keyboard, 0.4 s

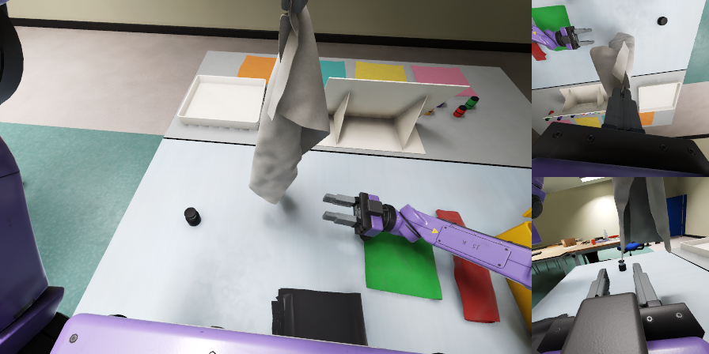R 157 521 280, -98 -12 15, 15 0 99, 39. L 35 100 332, 2 98 17, -91 -6 42, 3. Base. Head 6 54. Camera 683, 0 81 58, 100 0 0

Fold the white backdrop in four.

R> a11 f1 e1 j1 L> z3
